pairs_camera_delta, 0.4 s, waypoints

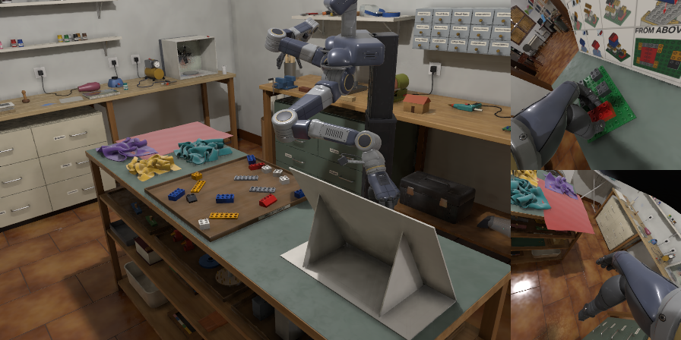R 188 -566 2313, 5 92 39, -99 -1 14, 96, tips 15 -12 123, 21 106 124, 4 106 125, -13 107 122, -28 104 102. L 381 146 1312, 4 92 40, -27 -37 89, 26, tips 14 -26 124, 23 -66 125, 6 -67 125, -10 -43 56, -22 -42 51. Base. Camera 707, -5 -92 -39

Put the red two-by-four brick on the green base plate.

R: position x=+0 y=+0 z=+0 rotation rx=-0.1 ry=+0.0 rz=+0.0 thumb thumb_x=+0 thumb_y=+0 thumb_z=+0 | L: position x=+0 y=+5 z=+2 rotation rx=-0.2 ry=+0.0 rz=-0.1 grip=-15 thumb thumb_x=+2 thumb_y=-27 thumb_z=-9 index index_x=-2 index_y=+14 index_z=-4 middle middle_x=+0 middle_y=+12 middle_z=-4 ring ring_x=+0 ring_y=+1 ring_z=+0 little little_x=+0 little_y=+0 little_z=+0 | base forward=+0 left=+0 turn_left=+0.0
